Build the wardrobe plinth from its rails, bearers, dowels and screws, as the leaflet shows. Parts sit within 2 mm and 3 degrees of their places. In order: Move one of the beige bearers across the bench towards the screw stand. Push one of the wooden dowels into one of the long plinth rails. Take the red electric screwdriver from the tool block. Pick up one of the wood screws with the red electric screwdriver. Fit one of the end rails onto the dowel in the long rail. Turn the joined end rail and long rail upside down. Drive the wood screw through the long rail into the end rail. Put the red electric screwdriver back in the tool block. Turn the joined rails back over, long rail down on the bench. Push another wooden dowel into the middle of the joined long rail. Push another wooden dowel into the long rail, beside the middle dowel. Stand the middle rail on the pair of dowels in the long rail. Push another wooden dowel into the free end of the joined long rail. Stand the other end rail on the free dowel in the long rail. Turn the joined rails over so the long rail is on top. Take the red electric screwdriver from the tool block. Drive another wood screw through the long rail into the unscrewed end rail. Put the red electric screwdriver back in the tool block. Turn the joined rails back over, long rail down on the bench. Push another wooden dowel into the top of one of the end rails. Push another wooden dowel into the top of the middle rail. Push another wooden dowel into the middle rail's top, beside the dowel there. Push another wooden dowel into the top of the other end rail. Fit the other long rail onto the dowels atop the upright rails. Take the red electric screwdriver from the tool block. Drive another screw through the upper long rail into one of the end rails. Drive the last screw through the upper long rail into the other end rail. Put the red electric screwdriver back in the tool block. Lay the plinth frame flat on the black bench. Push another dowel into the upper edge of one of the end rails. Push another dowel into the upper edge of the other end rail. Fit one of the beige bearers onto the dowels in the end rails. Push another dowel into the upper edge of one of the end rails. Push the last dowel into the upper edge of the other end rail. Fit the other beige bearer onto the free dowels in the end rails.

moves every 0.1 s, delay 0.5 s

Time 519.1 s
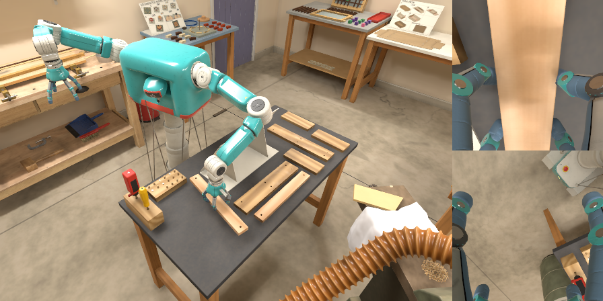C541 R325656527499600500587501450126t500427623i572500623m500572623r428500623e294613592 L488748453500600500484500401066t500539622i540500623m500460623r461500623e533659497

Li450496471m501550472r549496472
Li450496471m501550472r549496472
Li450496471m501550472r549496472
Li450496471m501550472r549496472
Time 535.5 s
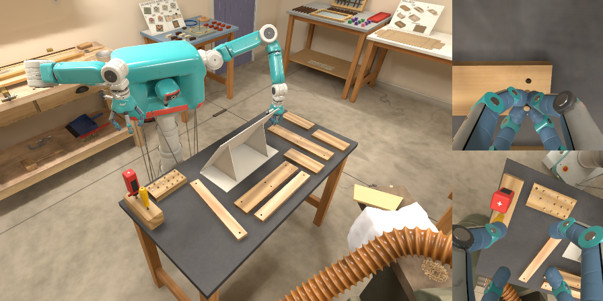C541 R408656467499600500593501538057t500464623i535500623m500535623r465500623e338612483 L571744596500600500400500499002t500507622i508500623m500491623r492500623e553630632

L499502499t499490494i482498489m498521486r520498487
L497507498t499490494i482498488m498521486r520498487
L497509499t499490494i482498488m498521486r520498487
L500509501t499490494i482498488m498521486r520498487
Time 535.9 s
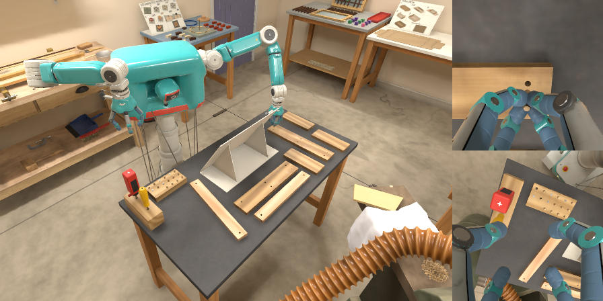C541 R408656467499600500593501538057t500464623i535500623m500535623r465500623e338612483 L571745596500600500400500499002t500507622i508500623m500491623r492500623e554631632

L501508502t499490494i482498489m498521486r520498487
L500507501t499490494i482498489m498521486r520498487
L499506500t499490494i482498489m498521486r520498487
Lt499490494i482498489m498521486r520498487
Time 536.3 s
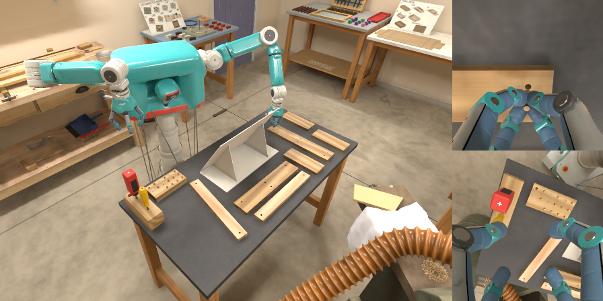C541 R408656467499600500593501538057t500464623i535500623m500535623r465500623e338612483 L571746596500600500400500499002t500507622i508500623m500491623r492500623e554632631

Lt499490494i482498489m498521486r520498487
L499502500500500500500t499490494i482498489m498521486r520498487
Lt499490494i482498489m498521486r520498487
Lt499490494i482498489m498521486r520498487
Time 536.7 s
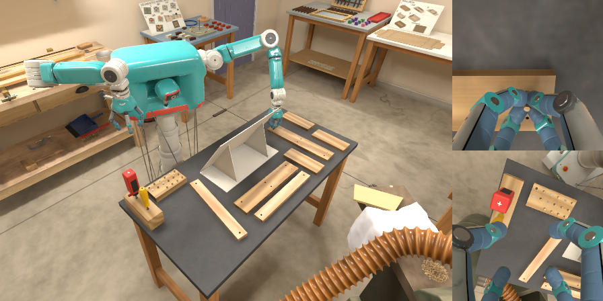C541 R408656468499600500593501538057t500464623i535500623m500535623r465500623e338612483 L571750596500600500400500499002t500507622i508500623m500491623r492500623e555635630

L499503499t499482487i471498477m498531474r531498475
Lt499472476i461499459m499540455r540499456
L499505500t499471474i460499455m499541451r541499452
L500507500t499472475i461499456m499541451r541499452
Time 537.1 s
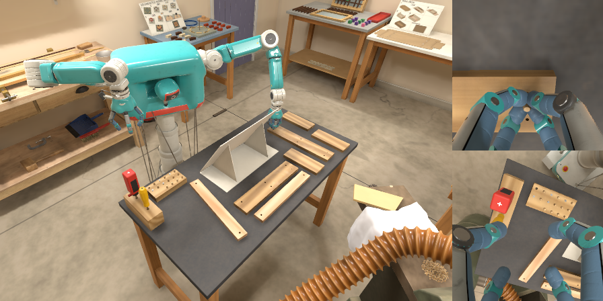C541 R408656467499600500593501538057t500464623i535500623m500535623r465500623e338612483 L571750596501600500400501499002t500507622i508500623m500491623r492500623e555635630

L500509500t499473475i461499457m499541452r541499452
L500511500t499473475i462499457m499541452r541499453
L500510500t499473476i462499457m499541452r541499453
L500509500t500472474i461500456m500541454
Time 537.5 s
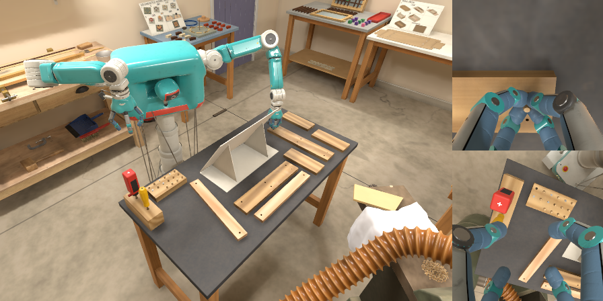C541 R407656468499600500593501538057t500464623i535500623m500535623r465500623e338612483 L571750596501600500400501499001t500506621i507500622m500492623r492500623e555635630

L500507500
L500505500
L500502500
L500500500
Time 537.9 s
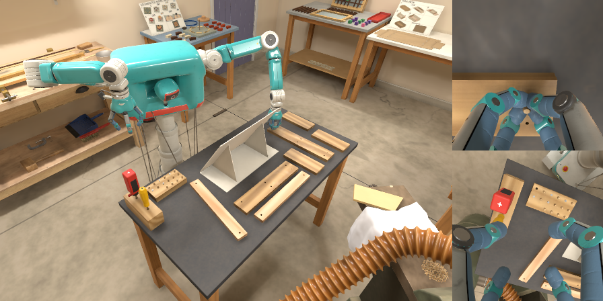C541 R407656468500600500593500538057t500464623i535500623m500535623r465500623e338612483 L570752596501600500400501499000t500505621i506500621m500491622r493500622e556637630

L500499500
hold
hold
Lt500476480i465500465m500538463r538500463
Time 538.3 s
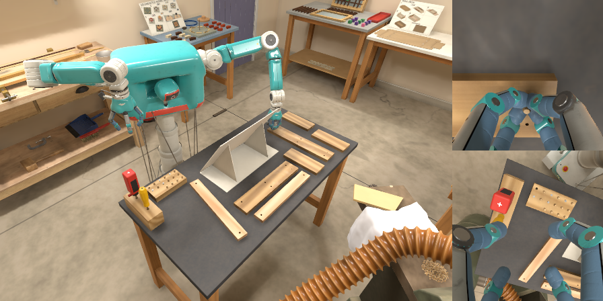C541 R407656467499600500593501538057t500464623i535500623m500535623r465500623e338612483 L570752596501600500400501499000t500505621i506500621m500491623r493500622e556637630

R499501500500499500500 Lt500483488i473500479m500529478r529500478
R497512496500494500500 L500499500t500494496i490500494m500511494r511500494
R495526490500488500500 L500498500t500501500i500500499m500499500r500500499
R492542484500481500500 L500498500t500502500i501500500m500499500r499500500
R490553481500475499500 L500497500t500502499i502500499m500498499r498500499
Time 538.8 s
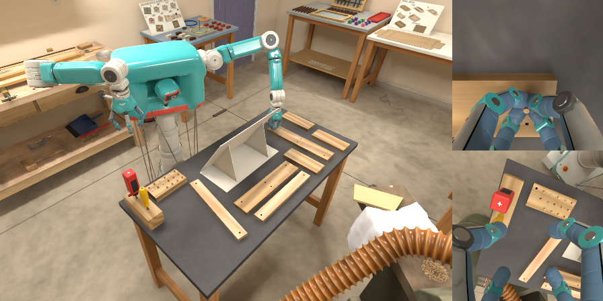C541 R408656467499600500593501538057t500464623i535500623m500535623r465500623e338612483 L570752596501600500400501499001t500505621i506500622m500491623r492500623e556636630

R489557479500473499500 L500490500t500503499i503500499m500497499r497500499
R489555480499475500500 L500484500t500514501i514500500m500488500r487500500
R491544484499480500500 L500481501t500522502i521500501m500480500r478500500
R494531489500485500500 L500482501t500527501i527500501m500475500r474500500
